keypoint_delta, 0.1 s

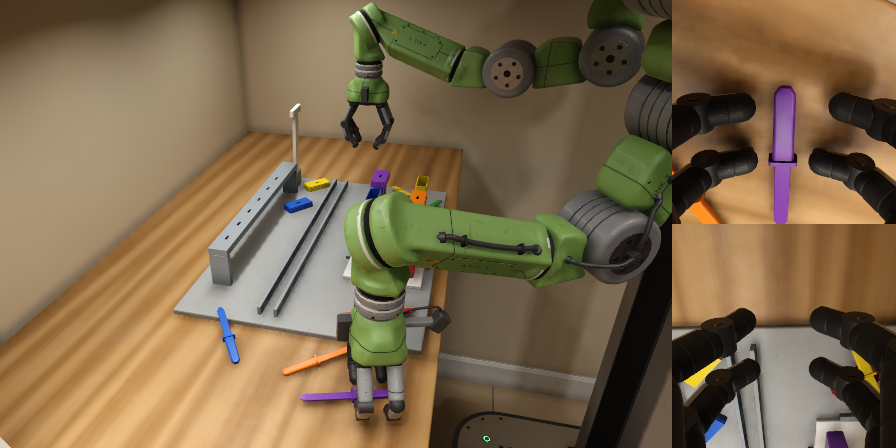R 71 441 1185, 0 100 0, 97 0 -24, 32, tips 18 -24 147, 18 24 146, -18 24 147, -18 -24 147. L 44 547 507, -4 100 0, 10 0 -100, 39, tips 19 32 133, 18 -23 131, -18 -24 131, -18 24 131. Base. Camera 549, 0 49 87, 100 0 0

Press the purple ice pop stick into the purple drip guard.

R500500500496500501505500499t500500500i500500500m500500500r500500500 L500505500499499509501499490t500492497i500503500m500504500r500496500 B500500500
